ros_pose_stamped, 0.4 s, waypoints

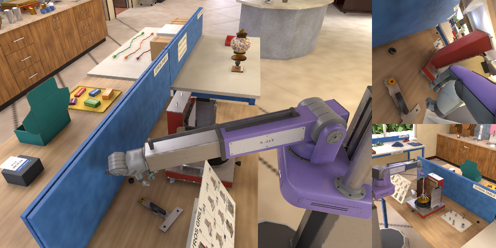R 657 132 191, -32 2 -95, -5 -100 0, 22, tips 15 29 122, 24 66 123, 6 66 123, -8 31 78, -18 32 70. Base. Camera 334 810 1021, 19 -79 -59, -97 -23 -1
pose: {position: {x: 0.6568, y: 0.1318, z: 0.1911}, orientation: {x: -0.986, y: 0.025, z: 0.162, w: 0.004}}
gripper: {position: 0.0217}
thumb: {thumb_x: 0.0149, thumb_y: 0.0293, thumb_z: 0.1216}
index: {index_x: 0.0239, index_y: 0.0661, index_z: 0.1229}
middle: {middle_x: 0.0063, middle_y: 0.0659, middle_z: 0.1229}
ring: {ring_x: -0.0084, ring_y: 0.0312, ring_z: 0.0784}
little: {little_x: -0.0178, little_y: 0.0322, little_z: 0.0702}
base: {forward: 0.0000, left: 0.0000, turn_left: 0.000}

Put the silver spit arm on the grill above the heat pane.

pose: {position: {x: 0.6186, y: 0.1448, z: 0.0656}, orientation: {x: -0.967, y: 0.185, z: 0.170, w: 0.033}}
gripper: {position: 0.0218}
thumb: {thumb_x: 0.0148, thumb_y: 0.0293, thumb_z: 0.1216}
index: {index_x: 0.0240, index_y: 0.0660, index_z: 0.1224}
middle: {middle_x: 0.0063, middle_y: 0.0658, middle_z: 0.1229}
ring: {ring_x: -0.0084, ring_y: 0.0311, ring_z: 0.0778}
little: {little_x: -0.0176, little_y: 0.0320, little_z: 0.0703}
base: {forward: -0.0001, left: 0.0000, turn_left: 0.000}
